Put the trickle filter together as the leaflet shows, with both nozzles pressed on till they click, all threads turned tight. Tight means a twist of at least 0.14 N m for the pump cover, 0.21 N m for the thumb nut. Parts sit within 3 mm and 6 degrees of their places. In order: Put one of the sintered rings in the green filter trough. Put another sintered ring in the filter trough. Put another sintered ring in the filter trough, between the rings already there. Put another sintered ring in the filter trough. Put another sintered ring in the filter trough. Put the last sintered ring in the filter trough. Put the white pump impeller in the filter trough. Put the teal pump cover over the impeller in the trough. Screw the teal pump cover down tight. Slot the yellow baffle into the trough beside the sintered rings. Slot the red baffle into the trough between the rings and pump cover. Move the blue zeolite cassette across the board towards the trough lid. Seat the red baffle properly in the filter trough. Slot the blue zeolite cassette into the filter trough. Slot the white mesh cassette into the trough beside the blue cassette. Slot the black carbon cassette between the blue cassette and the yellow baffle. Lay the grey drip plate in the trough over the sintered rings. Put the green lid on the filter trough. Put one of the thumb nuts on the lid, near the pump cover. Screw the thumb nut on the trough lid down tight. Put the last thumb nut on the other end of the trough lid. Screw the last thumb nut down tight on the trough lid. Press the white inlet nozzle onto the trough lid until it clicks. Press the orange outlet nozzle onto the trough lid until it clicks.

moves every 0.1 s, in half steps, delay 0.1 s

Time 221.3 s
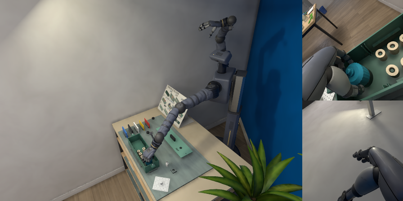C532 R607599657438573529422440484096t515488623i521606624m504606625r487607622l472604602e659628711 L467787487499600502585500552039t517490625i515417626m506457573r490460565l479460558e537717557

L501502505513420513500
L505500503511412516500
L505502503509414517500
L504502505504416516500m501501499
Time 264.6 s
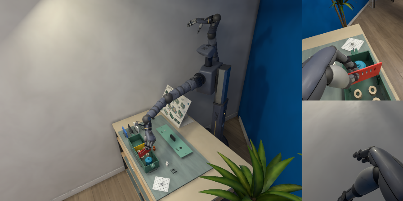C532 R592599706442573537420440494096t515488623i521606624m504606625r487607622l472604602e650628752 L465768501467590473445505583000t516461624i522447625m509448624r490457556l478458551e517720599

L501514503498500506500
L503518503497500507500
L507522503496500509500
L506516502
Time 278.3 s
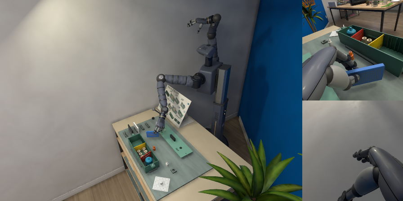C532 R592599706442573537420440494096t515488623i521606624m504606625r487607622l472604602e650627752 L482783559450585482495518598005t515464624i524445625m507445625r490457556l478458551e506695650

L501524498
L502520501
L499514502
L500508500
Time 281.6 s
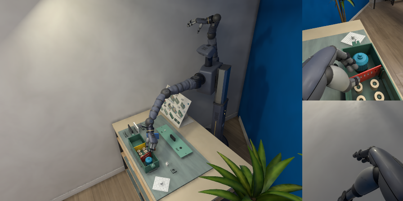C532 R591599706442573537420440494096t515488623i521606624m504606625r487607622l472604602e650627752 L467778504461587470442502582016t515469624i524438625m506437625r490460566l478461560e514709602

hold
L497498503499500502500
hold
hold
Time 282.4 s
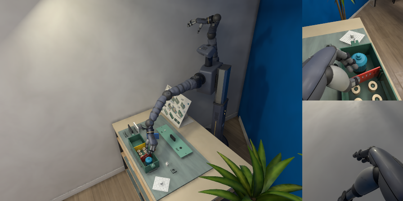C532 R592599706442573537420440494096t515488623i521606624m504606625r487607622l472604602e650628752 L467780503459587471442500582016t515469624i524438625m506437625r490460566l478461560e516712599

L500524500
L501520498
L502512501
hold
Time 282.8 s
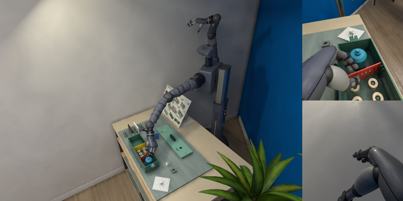C532 R592599706442573537420440494096t515488623i521606624m504606625r487607622l472604602e650628752 L467785502459587471442500582016t515469624i524438625m506437625r490460566l478461560e518717598

hold
Lt500496500i500504500m500504500
Lt500495500i500505500
Lt500495500i500505500m500505500
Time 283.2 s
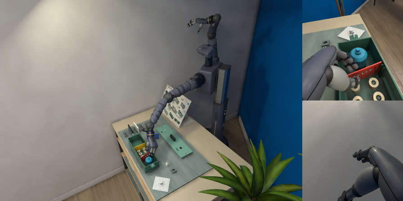C532 R592599706442573537420440494096t515488623i521606624m504606625r487607622l472604602e650628752 L467786503459587472442500582013t515467624i524440625m506439625r490460566l478461560e518717598

Lt500496500i500505500m500505500
Lt500496500i500505500m500505500
Lt500496500i500506500m500505500
L500496500t501500500i500501500m500505500
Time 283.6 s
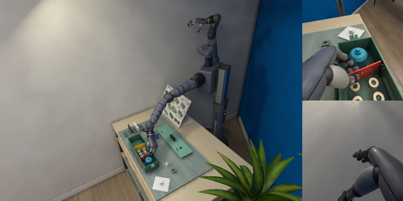C532 R592599706442573537420440494096t515488623i521606624m504606625r487607622l472604602e650628752 L467786503459587472442500582003t515463625i524445626m506445625r490460566l478461560e518717598

L500484500t501490496i499505498m499503498r500500499l500500499
L500470500t502478491i497509495m499507495r500500497l501500497
L500462500t503471486i497513493m499510493
L502460501t503473488i497513494r500500497l501499497
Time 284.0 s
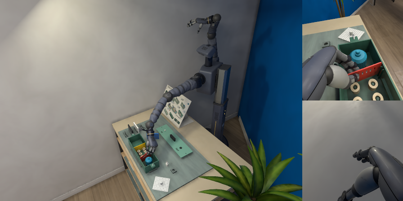C532 R591599706442573537420440494096t515488623i521606624m504606625r487607622l472604602e650628752 L467783503459587472442499582000t515461624i524446625m506447625r490460565l479461559e517714598

L503462499i497514494m499511494r500500497l501500497
L501462498r500500497l500500498
L500462500r500500497l500500498
L500462500
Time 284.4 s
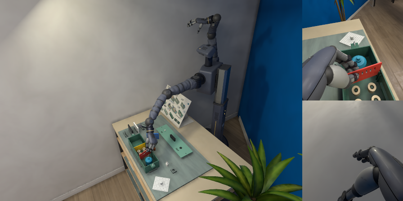C532 R592599706442573537420440494096t515488623i521606624m504606625r487607622l472604602e650628752 L467774502459587472442499582000t515460624i524447625m506447624r490460561l479461555e516708600

L500464500r500499497l500499498
L502468501
L499480502
Lr499499499l500499498
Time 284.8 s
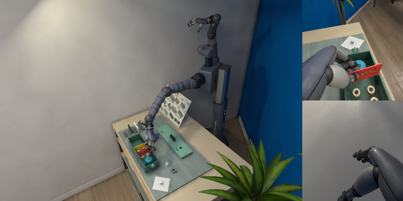C532 R592599706442573537420440494096t515488623i521606624m504606625r487607622l472604602e650628752 L467766502459587472442499582000t515460624i525447625m506447624r490459558l479460553e515702601

L500500500
hold
L500498500498502499500r500499499
L502492501495508502500
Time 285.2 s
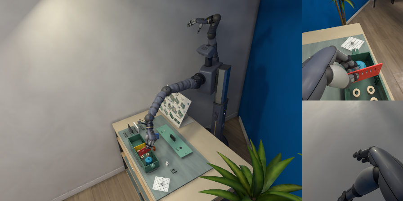C532 R592599706442573537420440494096t515488623i521606624m504606625r487607622l472604602e650628752 L467766502459587472442500582000t515460624i525447625m506447624r490459557l478459551e515702601

L502488501491512505500
L504496502486516511500
L504506500487516516500
L504508500491510511500
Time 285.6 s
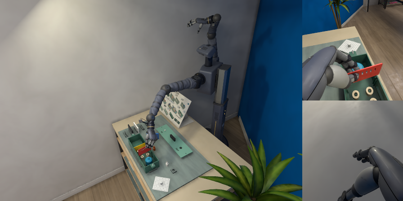C532 R592599706442573537420440494096t515488623i521606624m504606625r487607622l472604602e650628752 L467765502452582469451503587000t515460624i525447625m506447624r490458556l478459551e513698605

hold
hold
hold
L499504502
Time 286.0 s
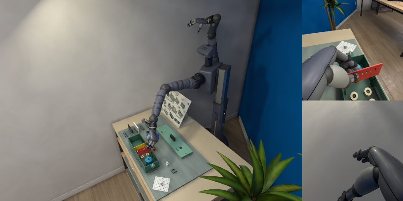C532 R592599706442573537420440494096t515488623i521606624m504606625r487607622l472604602e650628752 L467766502448580469453504588000t515460624i525447625m506447624r490458556l478459551e513698606

L498508504
L499512502
L502514501501502498500
L507510503
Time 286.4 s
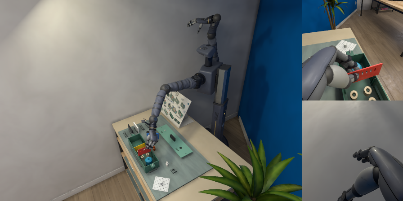C532 R592599706442573537420440494096t515488623i521606624m504606625r487607622l472604602e650628752 L467768503448580469453504588000t515460624i525447625m506447624r490458556l478459551e513700605

L510506507
L508504506
L506504502
L500508500503500497500
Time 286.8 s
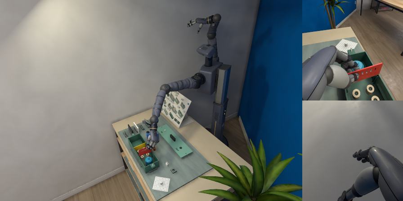C532 R592599706442573537420440494096t515488623i521606624m504606625r487607622l472604602e650628752 L468769503448580469454504589000t515460624i525447625m506447625r490458556l478459551e513699606

L499512497504500495500
L495516496503500493500
L495516496504500491500
L496510498
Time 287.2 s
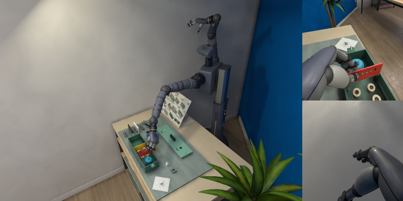C532 R592599706442573537420440494096t515488623i521606624m504606625r487607622l472604602e650628752 L468773503452583471454504589000t515460624i525447625m506447625r490458556l478459551e513701604

hold
hold
hold
L500512500501500498500
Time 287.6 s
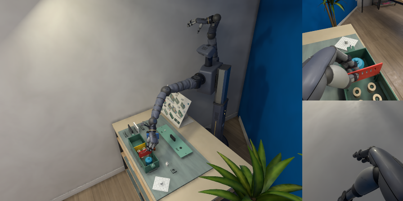C532 R592599706442573537420440494096t515488623i521606624m504606625r487607622l472604602e650628752 L467773503453584472454504589000t515460624i525447625m506447625r490458556l478459551e514703603

L496524498502500496500
L496534498
L498540499
L500542500
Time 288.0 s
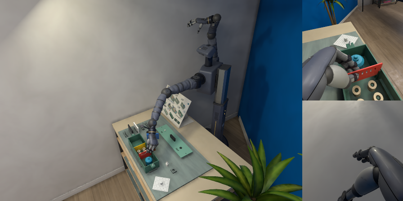C532 R592599706442573537420440494096t515488623i521606624m504606625r487607622l472604602e650628752 L467779503454585473454504589000t515460624i525447625m506447625r490458556l478459551e514707602

L500538500
L500524500
hold
L499500502
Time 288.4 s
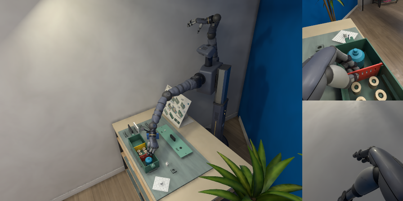C532 R592599706442573537420440494096t515488623i521606624m504606625r487607622l472604602e650628752 L467786502454585473454504589000t515460624i525447625m506447625r490458556l478459551e516714600

hold
Lt503480492i496511496m499509496r500499500
Lt501493498i499504499m500503499
Lt500501500i501499500m500499500r500501500
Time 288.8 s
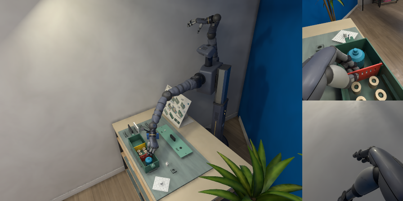C532 R592599706442573537420440494096t515488623i521606624m504606625r487607622l472604602e650628752 L467786503454585473454504589000t515461624i524446626m506446625r490457556l478459551e516714601

Lt500502500i501498500m500498500r500501500
Lt500503499i500497499m500497499
Lt500504500i500496500m500496500
Lt500504500i500495500m500495500r500500504l500500503
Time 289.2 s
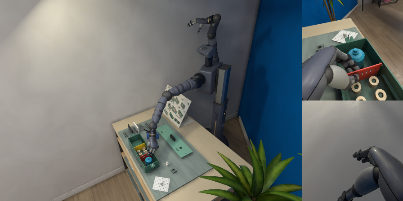C532 R592599706442573537420440494096t515488623i521606624m504606625r487607622l472604602e650628752 L467786502454585473454504589005t515463624i525444625m506444625r490458556l478459551e516714601

Li499496500r500501505l500501503
Lr500501510l501502506
Lr500501508l500501503
L498500499r499500508l500500503
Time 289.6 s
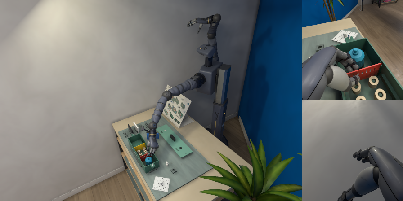C532 R592599706442573537420440494096t515488623i521606624m504606625r487607622l472604602e650628752 L467786503454585473454504589012t515467624i524439625m506439625r490460566l479460556e515714601

Ll500500502
hold
L500488500l500500501
L500474500l500500501
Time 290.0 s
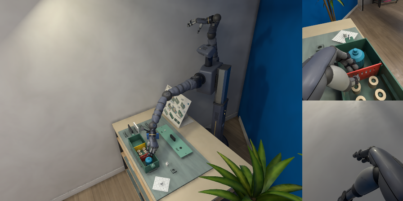C532 R592599706442573537420440494096t515488623i521606624m504606625r487607622l472604602e650628752 L467785503454585473454504589013t515467624i524439625m506439625r489460569l478460558e515714601

L500460504493502495500r501500499
L503450514488504488500r501500498
L508450543485510485500
L516458573487514484500t500504500i500496500m500496500r500500497
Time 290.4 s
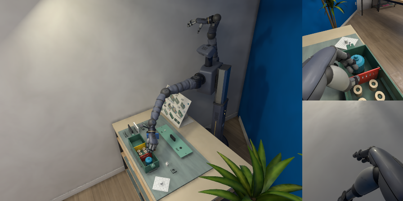C532 R592599706442573537420440494096t515488623i521606624m504606625r487607622l472604602e650628752 L467776505458586469456511589013t515467624i524439625m506439625r490460568l478460559e513708605

L523476593495520487500
L527494599502522490500
L530510598508524492500
L530516596513528495500
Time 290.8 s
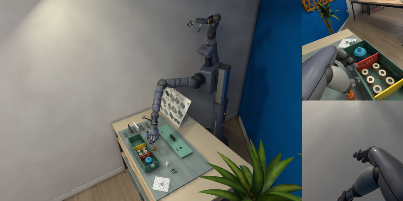C532 R592599706442573537420440494096t515488623i521606624m504606625r487607622l472604602e650628752 L473773527461589474474516595020t515471624i524435625m506435625r490460566l478460559e508691625

L530520596515530496500
L528520597516530498500
L525518594515530500500
L524516587515528500500e524446484
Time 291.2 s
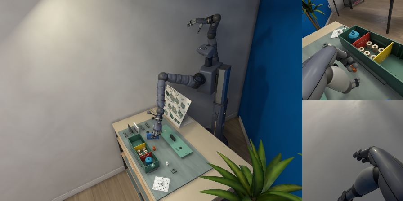C532 R592599706442573537420440494096t515488623i521606624m504606625r487607622l472604602e650628752 L479777548459591493496506600020t515471624i524435625m506435625r490460566l478460559e512677627

L519514567511522500500e521462483
L513510545508516501500e515476485
L508506523e508488491
Le502496494
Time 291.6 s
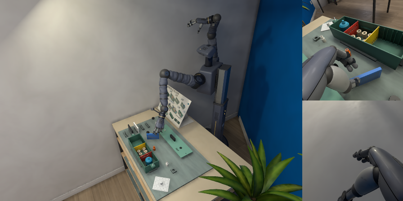C532 R592599706442573537420440494096t515488623i521606624m504606625r487607622l472604602e650628752 L482779559458591503508500600020t515471624i524435625m506435625r490460566l478460559e514671625

L500500500
hold
L501500498
L501512498500498500500
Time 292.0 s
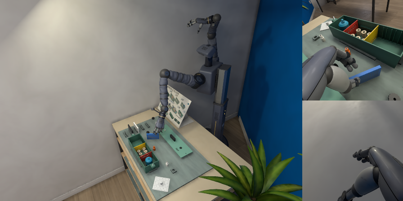C532 R592599706442573537420440494096t515488623i521606624m504606625r487607622l472604602e650628752 L482779559458591504508500600020t515471624i524435625m506435625r490460566l478460559e515671624

L501522498500496500500
L498526499
L498526499
L501522498
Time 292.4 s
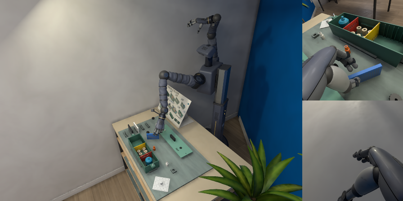C532 R592599706442573537420440494096t515488623i521606624m504606625r487607622l472604602e650628752 L481784559458591503506500600020t515471624i524435625m506435625r490460566l478460559e513674624

L502518501
L502512501
hold
hold
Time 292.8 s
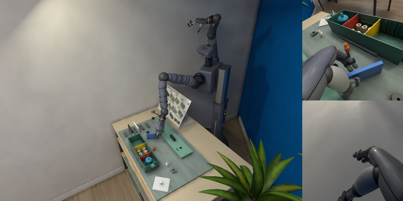C532 R592599706442573537420440494096t515488623i521606624m504606625r487607622l472604602e650628752 L482787559458591503506500600020t515471624i524435625m506435625r490460566l478460559e512678624

Lt500497500i500503500m500503500
Lt500496500i500504500m500504500
Li500504500m500504500
Lt500497500i500504500m500504500
Lt500497500i500504500m500504500
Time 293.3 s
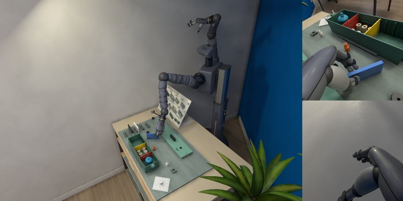C532 R592599706442573537420440494096t515488623i521606624m504606625r487607622l472604602e650628752 L482787559458591503506500600012t515467624i524440625m506440625r490460566l478460559e512678624

Li500504500m500504500
Lt500497500i500505500m500504500
Lt500501500i500505500m501500500
Lt501495499i499502499m500502499
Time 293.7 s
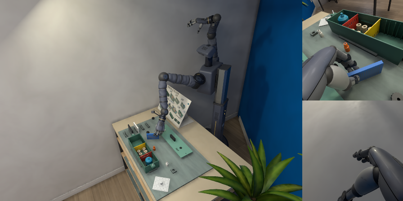C532 R592599706442573537420440494096t515488623i521606624m504606625r487607622l472604602e650628752 L482787559458591503506500600008t515466625i524444626m506443625r490460566l478460559e512678624

Lt502483494i498506497m500506496r500500497l501500498
Lt503473489i497510495m499511494
Lt503473488i498512495m499512494r500500497l501499497
L500496500i498513495m499512494r500500497
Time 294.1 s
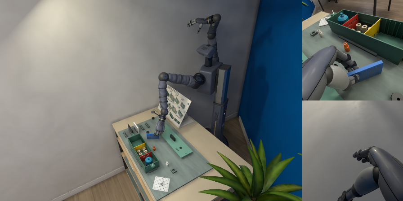C532 R592599706442573537420440494096t515488623i521606624m504606625r487607622l472604602e650628752 L482787559458591503506500600005t515463624i523444625m506444624r490460564l479460557e512678624

L500484500t503475489r500500497l500500498
L500472500r500500497l500500498
L500468500i497513494r500500497l500500498
L500470500
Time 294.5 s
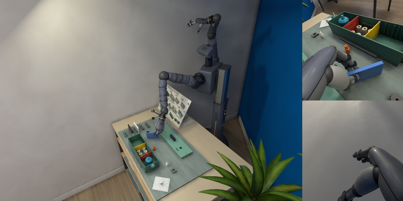C532 R592599706442573537420440494096t515488623i521606624m504606625r487607622l472604602e650628752 L482783559458591503506500600004t515463624i524444625m506444624r490460560l479460554e513674625

L500482500r500499497l500499498
hold
L500498500
Lr499499499l500499499
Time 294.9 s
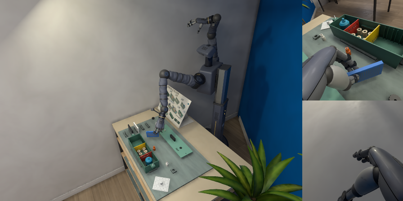C532 R592599706442573537420440494096t515488623i521606624m504606625r487607622l472604602e650628752 L482780559458591503506500600004t515463624i523444625m506444624r490459557l478459552e514672625

L502496501
L499478502497500501500
L496456500493500501500r500498499
L481434494490492502500
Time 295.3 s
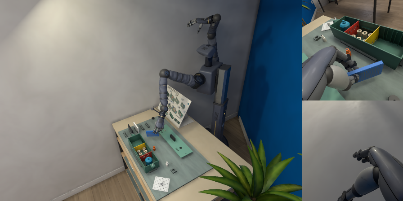C532 R592599706442573537420440494096t515488623i521606624m504606625r487607622l472604602e650628752 L481777559458591502506501600004t515463624i523444625m506444624r490458556l478458551e514671626

L461424485492484503500
L437436475494474504500
L421456466498464506500
L409476463499458506500
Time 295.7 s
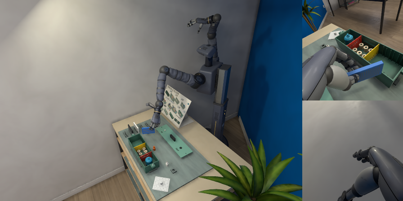C532 R592599706442573537420440494096t515488623i521606624m504606625r487607622l472604602e650628752 L472763554456589491492506599004t515463624i523444625m506444624r490457556l478458551e515668636

L404490460501456507500
L409502465500458509500e465606500
L420510468500462509500e474608484
L444518478499476506500e486582477
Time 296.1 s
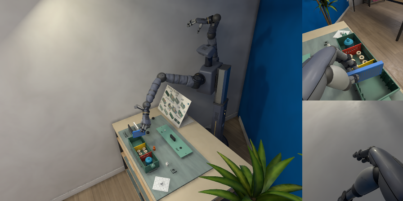C532 R591599706442573537420440494096t515488623i521606624m504606625r487607622l472604602e650628752 L450762545457587476458504591004t515463624i523444625m506444624r490457556l478458551e506691638

L469520486500488504500
L487512494
hold
hold
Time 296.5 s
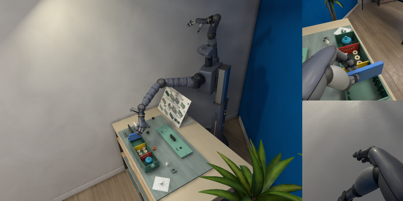C532 R592599706442573537420440494096t515488623i521606624m504606625r487607622l472604602e650628752 L446765543456586474453503588004t515463624i523444625m506444624r490457556l478458551e506698635

L502498501500500500500
hold
L500500500
L500502500
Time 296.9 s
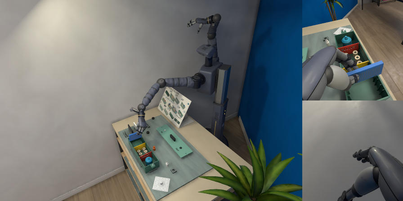C532 R592599706442573537420440494096t515488623i521606624m504606625r487607622l472604602e650628752 L446765543456586474453503588004t515463624i523444625m506444624r490457556l478458551e506698635

L499504502
L501508503
L502510501
L502512501
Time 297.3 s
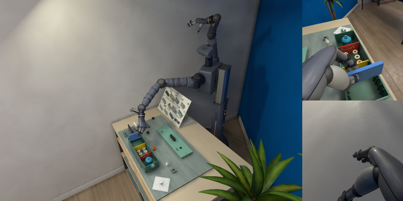C532 R592599706442573537420440494096t515488623i521606624m504606625r487607622l472604602e650628752 L446767543456586474453503588004t515463624i523444625m506444624r490457556l478458551e506699635

L502512501
L507510503
L511506505
L508504506501498498500
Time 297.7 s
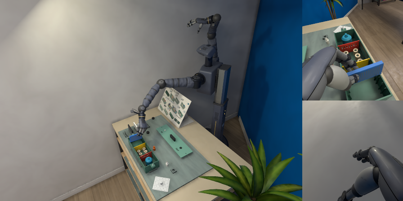C532 R591599706442573537420440494096t515488623i521606624m504606625r487607622l472604602e650628752 L447769544457586474453503588004t515463624i523444625m506444624r490457556l478458551e505700635

L503504503
L500508500502500496500
L499512497502500494500
L495516496503500493500
